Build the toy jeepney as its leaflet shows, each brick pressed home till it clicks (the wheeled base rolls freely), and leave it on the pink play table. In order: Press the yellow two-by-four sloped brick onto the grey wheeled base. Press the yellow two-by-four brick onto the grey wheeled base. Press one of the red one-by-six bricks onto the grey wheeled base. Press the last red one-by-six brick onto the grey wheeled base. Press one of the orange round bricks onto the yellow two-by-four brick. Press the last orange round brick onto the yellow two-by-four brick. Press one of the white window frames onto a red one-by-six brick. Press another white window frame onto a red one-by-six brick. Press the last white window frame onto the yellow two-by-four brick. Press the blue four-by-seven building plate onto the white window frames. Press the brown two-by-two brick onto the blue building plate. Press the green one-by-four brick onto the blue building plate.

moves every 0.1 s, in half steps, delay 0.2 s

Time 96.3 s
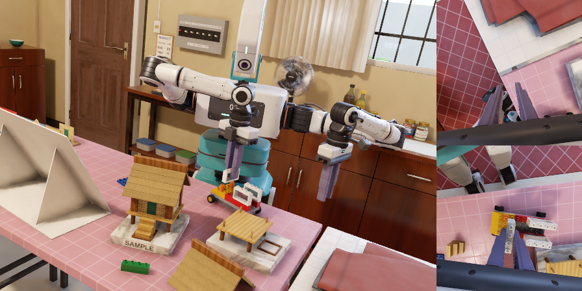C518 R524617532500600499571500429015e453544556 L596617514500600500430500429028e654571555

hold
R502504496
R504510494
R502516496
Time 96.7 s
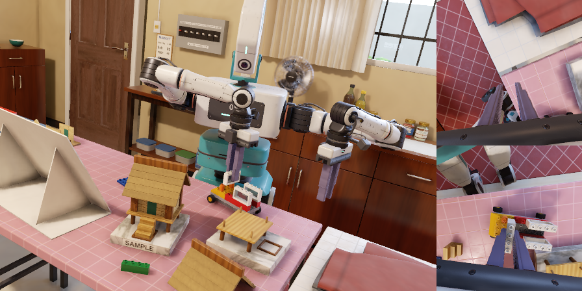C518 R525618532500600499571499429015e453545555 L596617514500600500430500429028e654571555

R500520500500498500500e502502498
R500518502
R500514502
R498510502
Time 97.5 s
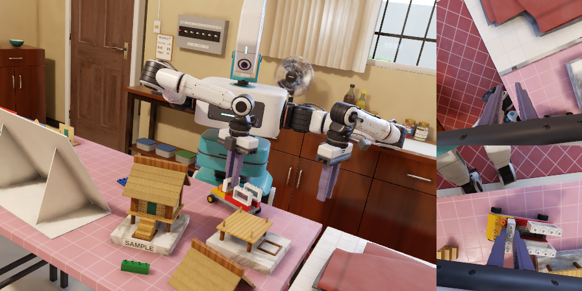C518 R525624532500600499571500430015e454546555 L596617514500600500430500429028e654571555

hold
R500500502
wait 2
R500502500
hold
R500504500
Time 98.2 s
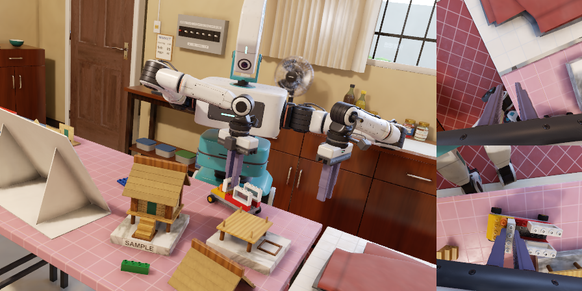C518 R525624532500600499571499430015e454546555 L596617514500600500430500429028e654571555

R500506500
R500506502
R498510502
R498516502502500502500
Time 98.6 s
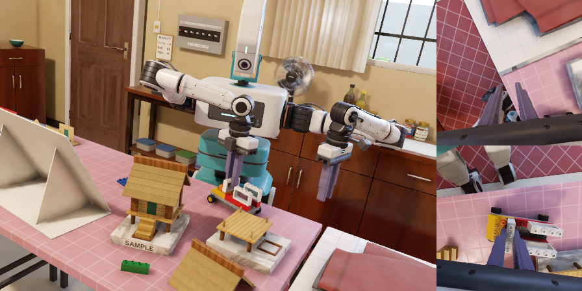C518 R525624532500600499571499430015e454546555 L596617514500600500430500429028e654571555

R498520504
R498522502
hold
hold
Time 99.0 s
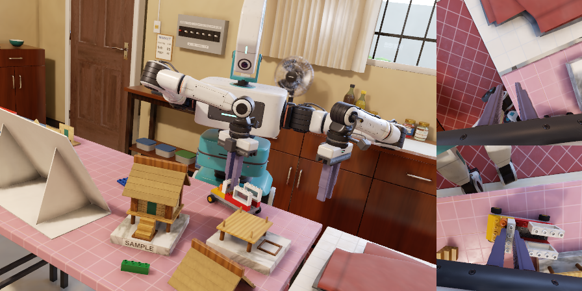C518 R525625532500600500571500430015e454547554 L596617514500600500430500429028e654571555

R500518502
hold
hold
R500510502
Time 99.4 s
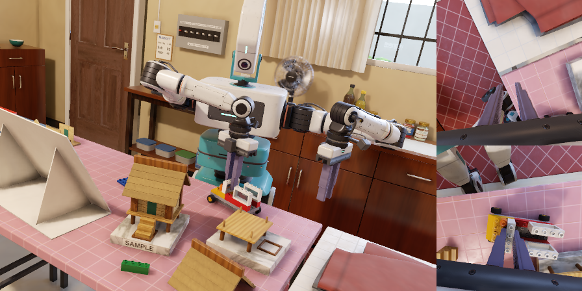C518 R525625532500600500571500430015e454547554 L596617514500600500430500429028e654571555

R500502500500500500513
R500500500
hold
hold
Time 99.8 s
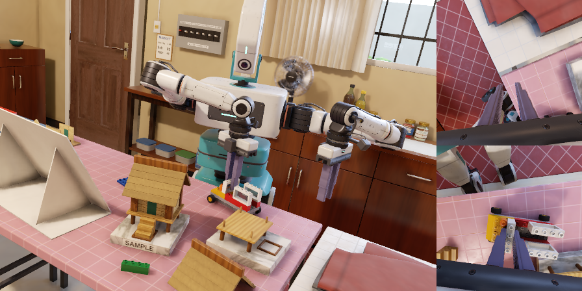C518 R525625532500600500571500430016e454547554 L596617514500600500430500429028e654571555

hold
hold
R500494500
R500466500
R496438500500500500540
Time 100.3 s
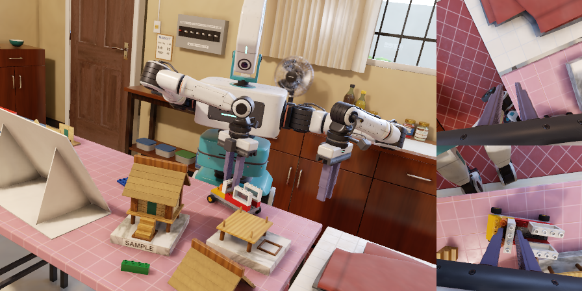C518 R525625532500600500571500430028e454547554 L596617514500600500430500429028e654571555

R478446505500504500540
R454468509500510500540
R426486512500524500540
R409496517500538500540e421488540
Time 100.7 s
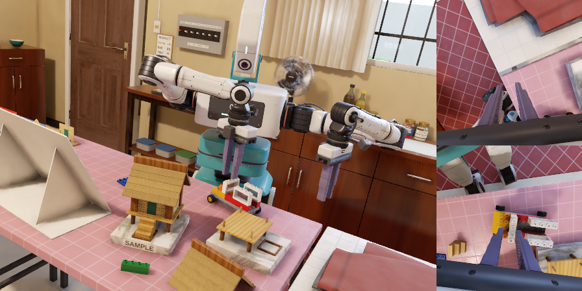C518 R519614533500600499569500427040e449542558 L596617514500600500430500429028e654571555

R407504517502548500523e423490546
R411506517502552500500e429496548
R416510516502554500500e435500548
R418510516500554500500
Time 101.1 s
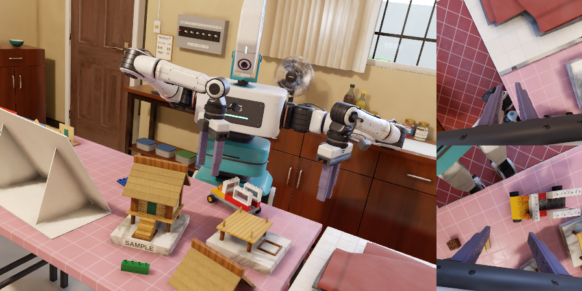C518 R499614537500600499540499408085e431541568 L596617514500600500430500429028e654571555

R420510516500556502500
R422512514502556502500
R422514514502556500500
R420516516502556500500
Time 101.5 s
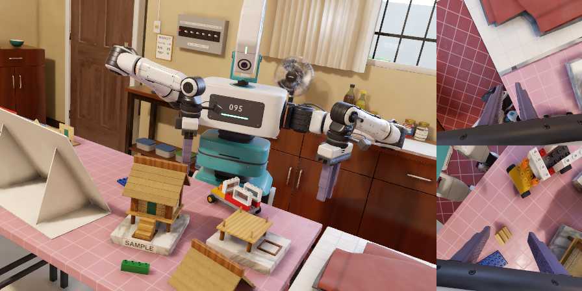C518 R481617540500600500498500400085e417542579 L596617514500600500430500429028e654571555

R420518516500554502500e456512557
R418520514500554502500e458514561
R416526516500550502500e458526561
R414532515500546502500e462532561
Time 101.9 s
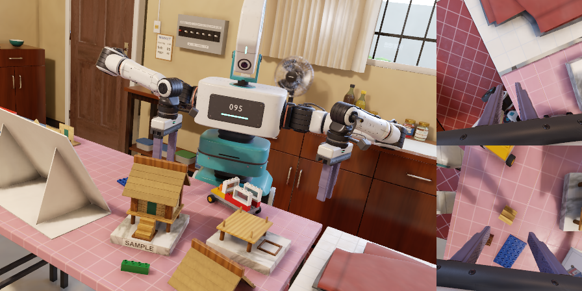C518 R463621543501600500456500410085e407546592 L596617514500600500430500429028e654571555

R420540516502536500500e468534555
R434546512500524500500
R460544507500512502500 L500500500
R484534504
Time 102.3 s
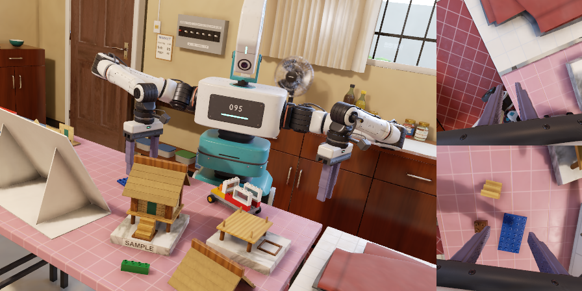C518 R446630546501600500432500426085e399554605 L596617514500600500430500429028e654571555

R496518500
hold
hold
R502514500
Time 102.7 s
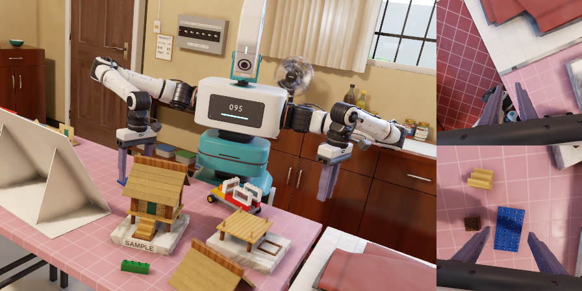C518 R444634546500600500431500427085e398556605 L596617514500600500430500429028e654571555

R502528500500498500500
R500528500
R500518498
R500512500
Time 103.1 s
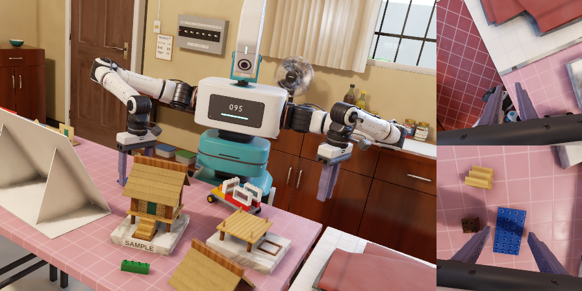C518 R444639546500600500432500427085e398557604 L596617514500600500430500429028e654571555

R500508500
R500504500
hold
hold
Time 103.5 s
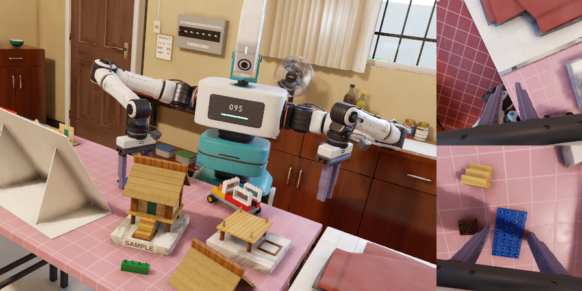C518 R444641546500600500432500427085e398558604 L596617514500600500430500429028e654571555

R500500500500500500460
R500500500500500500460
R500500500500500500460
hold
R500500500500500500460
R500500500500500500490
R500484500500500500490
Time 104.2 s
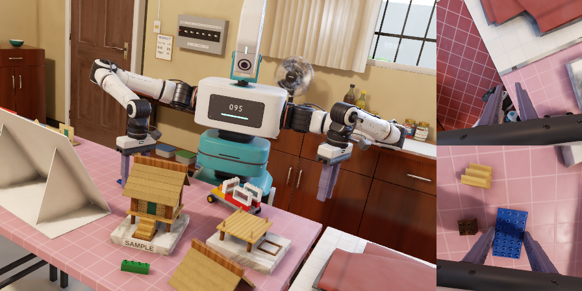C518 R444641546500600500432500427063e398558604 L596617514500600500430500429028e654571555

R502454498500500500490
R518428495e510468494
R546416491e521452477
R572418486e533444455
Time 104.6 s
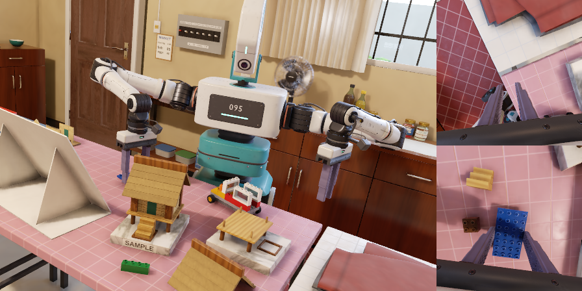C518 R445631546500600500432500427063e399554604 L596617514500600500430500429028e654571555

R591432483500502500500
R601450481
R607462479
R611470479500502498500e570456430
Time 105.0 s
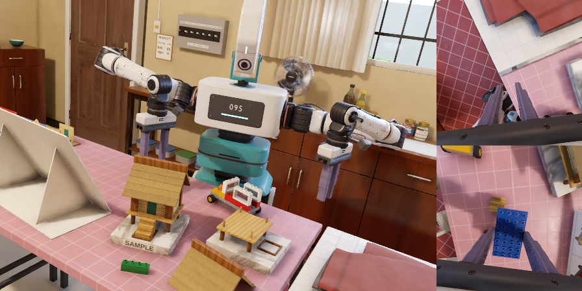C518 R464616542499600500431499427063e408543592 L596617514500600500430500429028e654571555

R613476479e578460432
R615482477e584468434
R615488477500502498500e588476439
R615494477e592484443
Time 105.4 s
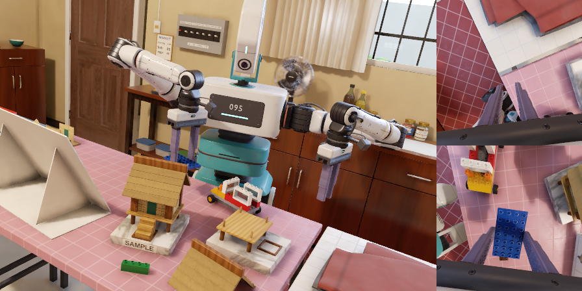C518 R493610537499600500431499428063e426534576 L596617514500600500430500429028e654571555

R615498477e596492449
R609504479
R599510481
R572518484
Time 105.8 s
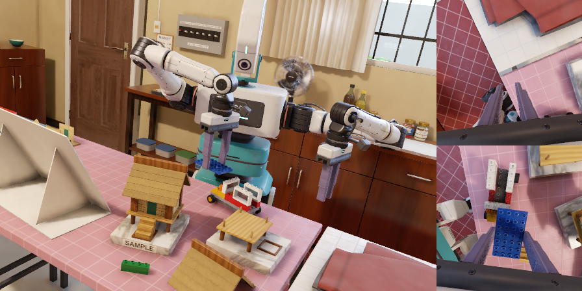C518 R515610534499600501430500429063e448531565 L596617514500600500430500429028e654571555

R538526491
R512522494
hold
hold
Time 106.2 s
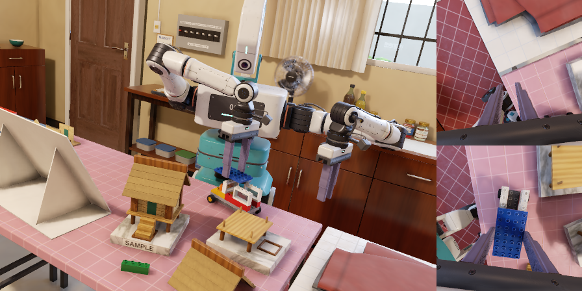C518 R525614531500600500430500429063e457534560 L596617514500600500430500429028e654571555

R500500500500502500500
hold
hold
R514502486
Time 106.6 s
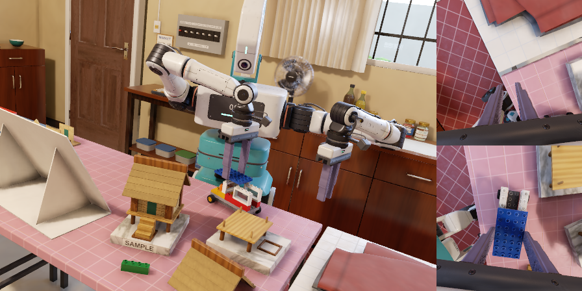C518 R526615531500600500429500429063e457534560 L596617514500600500430500429028e654571555

R529502473
R533504467
R529506471
R519508481
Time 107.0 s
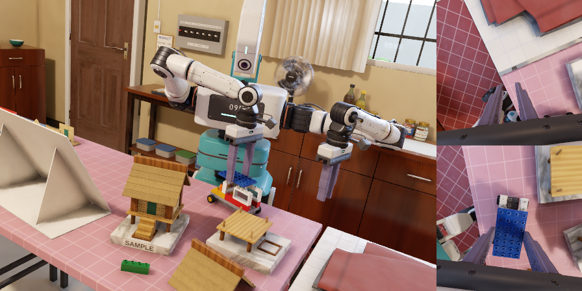C518 R531615527500600501429500429063e463536558 L596617514500600500430500429028e654571555

R510506490
R504504496
R502504498
hold
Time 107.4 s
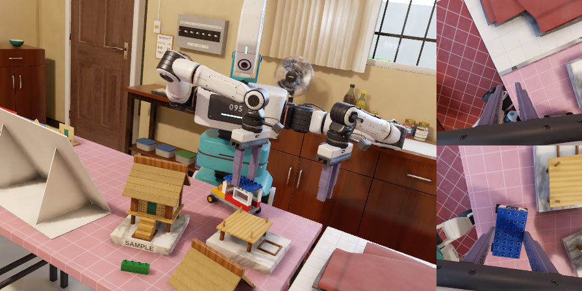C518 R533617524500600500429500429063e467538557 L596617514500600500430500429028e654571555

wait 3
R498502500
hold
R500504500
R500504500
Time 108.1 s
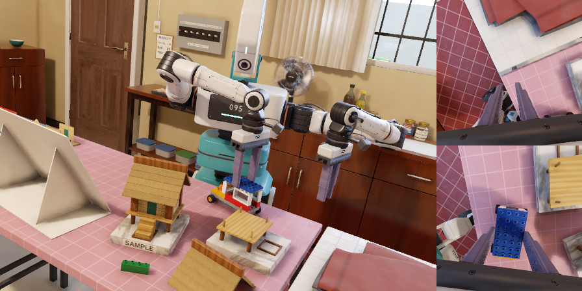C518 R533617524500600500429500429063e467538556 L596617514500600500430500429028e654571555

R500508500
R500516502
R500526504502500502500
R498534506
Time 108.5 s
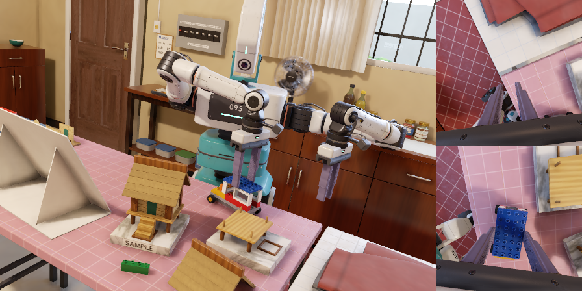C518 R533617524500600500429500429063e467538556 L596617514500600500430500429028e654571555

R498542508
R498542508
R498534506504500502500
hold
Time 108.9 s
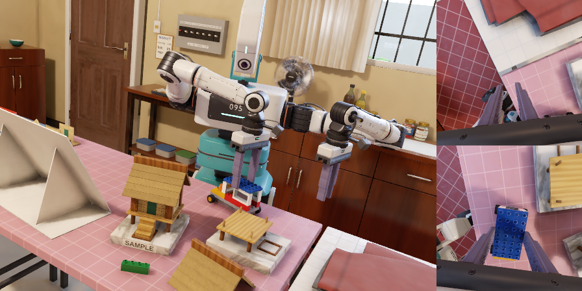C518 R533619524500600499429500429063e467539556 L596617514500600500430500429028e654571555

hold
R498532506
R500518502502500502500
R500506500502500502510
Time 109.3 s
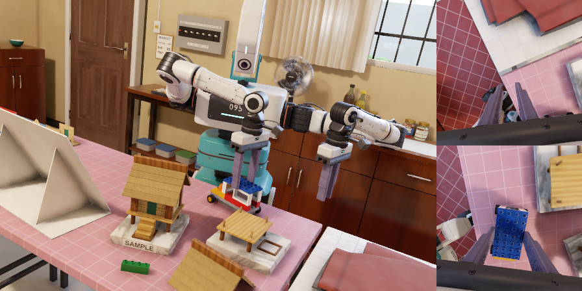C518 R533619524500600500429500429063e467539556 L596617514500600500430500429028e654571555

R500504500
hold
R500502500500500500500
R500496500
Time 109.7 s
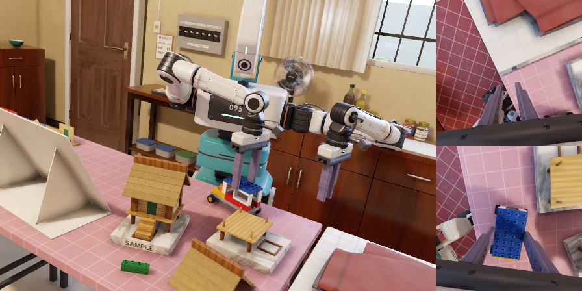C518 R533619524499600500429500429073e467539556 L596617514500600500430500429028e654571555

R500480500
R500466500
R500476500
R500492500
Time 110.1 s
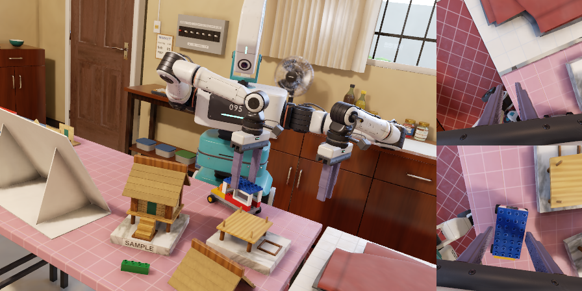C518 R533615524500600500429500429073e467537557 L596617514500600500430500429028e654571555

hold
R500500500500500500464
hold
hold
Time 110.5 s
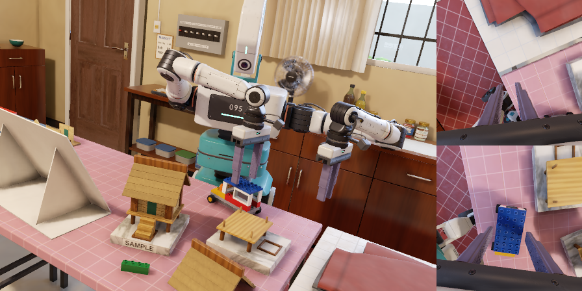C518 R533614524500600500429500429069e467537557 L596617514500600500430500429028e654571555

hold
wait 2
R500502500
R500506500
R498510500
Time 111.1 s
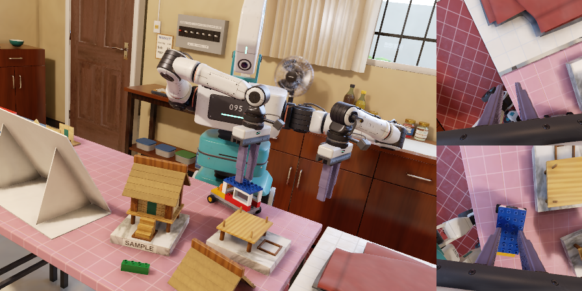C518 R533614524500600500429500429037e467537557 L596617514500600500430500429028e654571555

R498514500e504498500
R500518502
R500522504502500502500
R500532506
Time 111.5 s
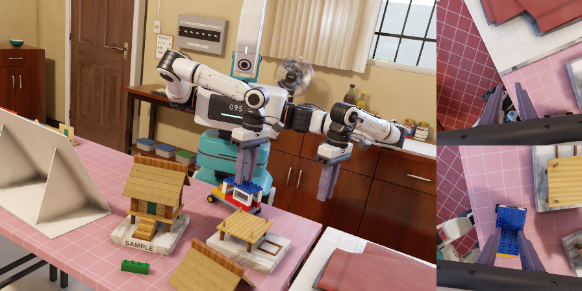C518 R533616524500600499429499429037e467537557 L596617514500600500430500429028e654571555

R500538506
R498542508
hold
R500544506504500502500
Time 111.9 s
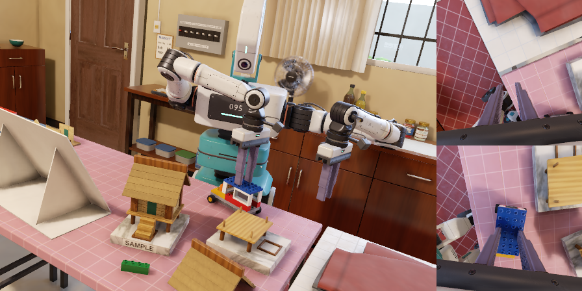C518 R533616524500600499429499429037e467537557 L596617514500600500430500429028e654571555

hold
hold
hold
R500526504502500502500
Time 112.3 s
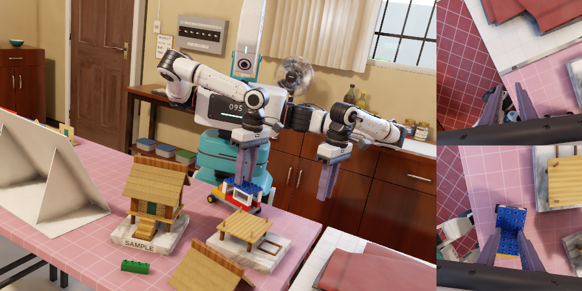C518 R533616524500600500429500429037e467537557 L596617514500600500430500429028e654571555

R500508500500500500500
R502498500
R498490502500500500515
R478478511
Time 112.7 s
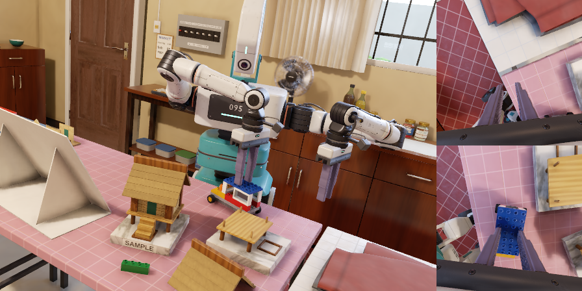C518 R533616524500600500429500429037e467537557 L596617514500600500430500429028e654572555

R453472523
R423478540500496500500
R400488551500492500500
R390496557500490500500
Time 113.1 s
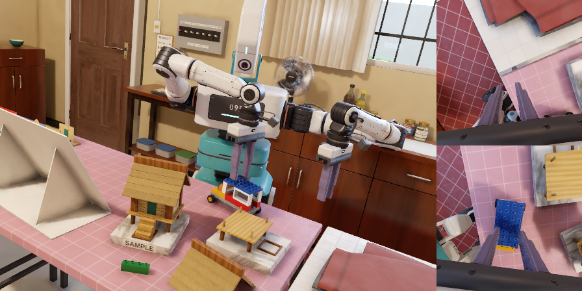C518 R526611528500600500430500429052e456533561 L596617514500600500430500429028e654571555

R388502559502488500500e392496557
R390508559502488502500
R390512557502488502500
R390518557502488502500
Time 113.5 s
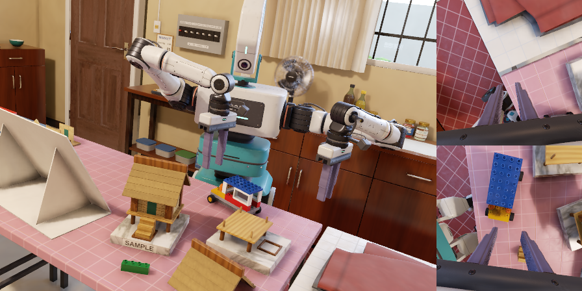C518 R499611541500600499436500423052e431532573 L596617514500600500430500429028e654571555

R390524557502488502500e408534581
R392532555502490502500e415542588
R396540553502490502500e423554590
R413554545502492502500e440558578
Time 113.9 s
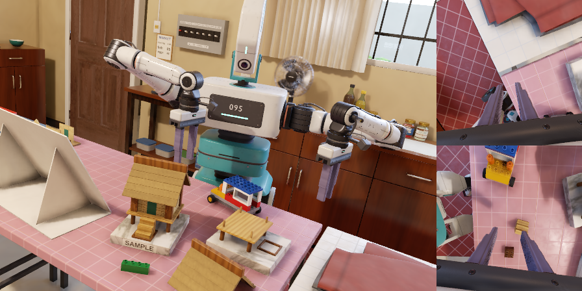C518 R478615552501600499443499418052e410541592 L596617514500600500430500429028e654571555

R433564534502496502500e458554559
R463556519
R486540508
R496520502
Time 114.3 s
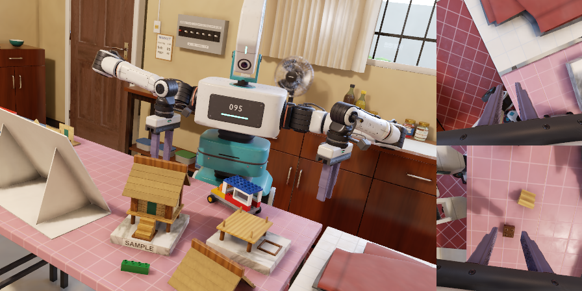C518 R461627561501600500447500415052e399552605 L596617514500600500430500429028e654571555

R500506500
hold
hold
R500516500
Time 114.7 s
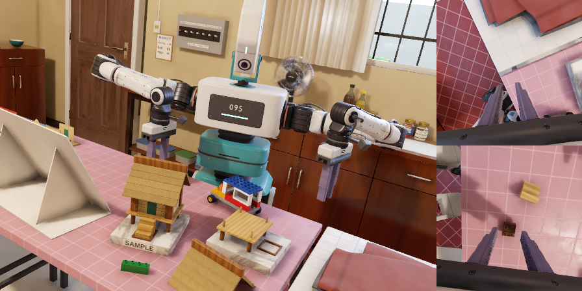C518 R460631561500600500447500415052e399553605 L596617514500600500430500429028e654571555

R500530500500498500500
R500532500
R500528498
R500522500
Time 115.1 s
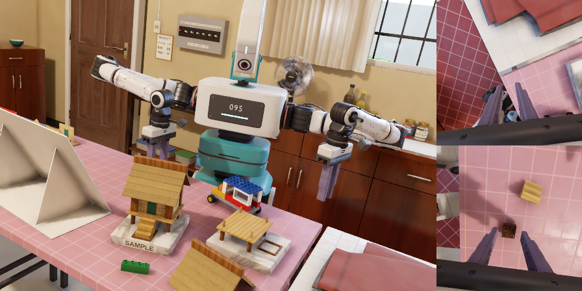C518 R460636561500600500447500415052e399555603 L596617514500600500430500429028e654571555

R500514500
R500508500
R500502500
hold
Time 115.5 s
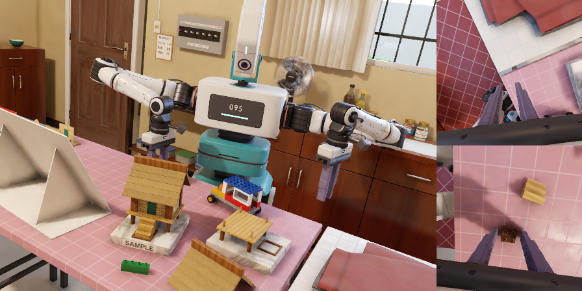C518 R460640561500600500447500415052e399556602 L596617514500600500430500429028e654571555

hold
R500500500500500500460
R500500500500500500460
R500500500500500500460
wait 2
R500500500500500500462
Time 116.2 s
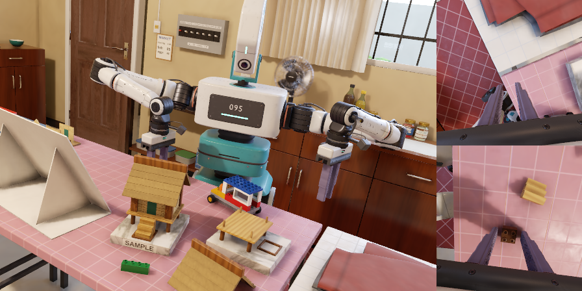C518 R460639561500600500447500415049e399556602 L596617514500600500430500429028e654571555

hold
hold
R502484498
R506456494
R524436485500502500500e521456481
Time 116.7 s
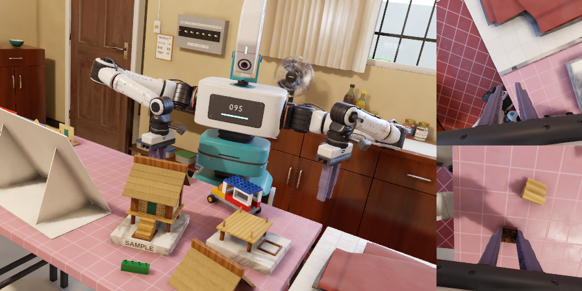C518 R460639561500600500447500415031e399556603 L596617514500600500430500429028e654571555

R555430470500504500500
R581436454500506500500
R594448449500508500500
R598458449500510498500
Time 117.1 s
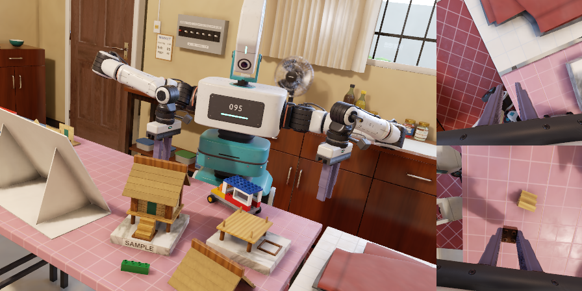C518 R471623555499600500445499417031e407545592 L596617514500600500430500429028e654571555

R600464447500510498500e584460426
R600468445498510498500e590464433
R602472443498512498500e592474439
R602476443498512498500
